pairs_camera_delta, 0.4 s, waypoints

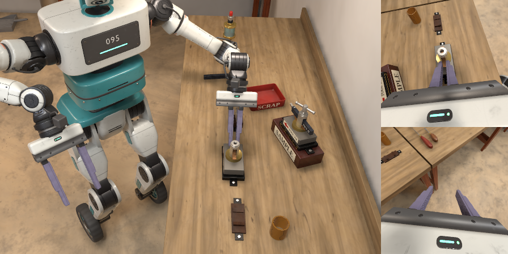R -279 166 993, 35 91 22, -80 41 -44, 75. L 142 50 1270, -4 99 13, -100 -4 3, 11. Base. Camera 979, 1 -73 -69

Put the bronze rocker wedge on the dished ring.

R: position x=+0 y=+0 z=+0 | L: position x=+0 y=+3 z=+1 rotation rx=+0.0 ry=-0.3 rz=+0.0 grip=+15 | base forward=+0 left=+0 turn_left=+0.0
